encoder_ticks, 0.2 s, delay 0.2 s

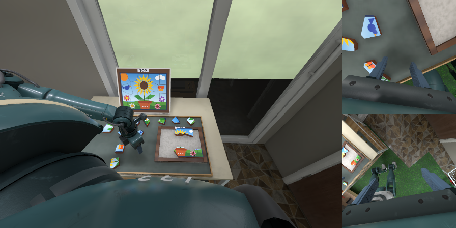R joints -9 132 34 100 -45 99 -150, 362 -316 1281, 0 0 -100, 0 -100 0, 110. L joints 68 86 -106 132 -119 63 39, 260 338 844, 1 0 -100, -24 -97 0, 57. Torso joints 441. Base. Head 32 46. Camera 98 43 1370, 59 37 -72, 53 -85 0
1942,3549,2438,3183,1537,3180,344,110,2820,3030,837,3548,690,2766,2494,57,441,0,0,2048,2411,2571

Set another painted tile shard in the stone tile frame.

1942,3550,2439,3180,1537,3181,344,110,2777,3230,753,3598,615,2654,2342,57,439,0,0,2048,2411,2570
